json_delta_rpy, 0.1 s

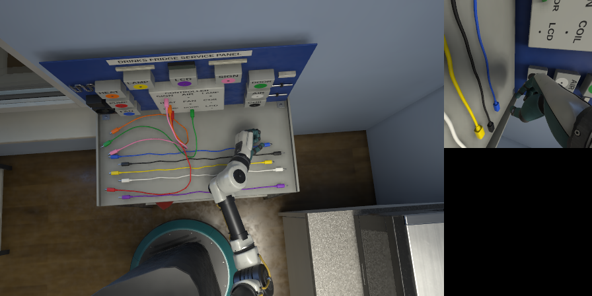R 427 -487 61, 3 -78 -63, 100 4 0, 11, tips 15 29 125, 15 65 125, 7 44 74, -10 40 66, -22 39 59. Base. Camera 236 -290 1270, 17 -6 -98, -32 -95 0

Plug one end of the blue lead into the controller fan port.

{"arm": {"position": {"x": -2.6, "y": -3.9, "z": -5.0}, "rotation": {"roll": -0.3, "pitch": -0.2, "yaw": -2.6}}}
